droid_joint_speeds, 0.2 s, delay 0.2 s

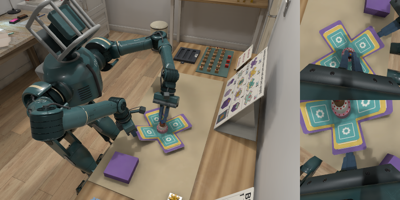R joints 124 33 -125 129 -87 50 44, 369 -78 45, 19 20 -96, 72 -69 0, 0. L joints 100 34 -99 98 -68 58 -32, 470 24 76, 1 -50 -87, -100 -1 -1, 12. Torso joints 262. Base. Camera 724 -663 837, -31 69 -66, 92 39 -3

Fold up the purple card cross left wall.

[-0.14, 0.26, 0.05, 0.01, -0.47, -0.45, -0.21, 1.00, 0.00, 0.00, 0.00, 0.00, 0.00, 0.00, 0.00, 0.93, 0.000, 0.000, 0.000, 0.00]
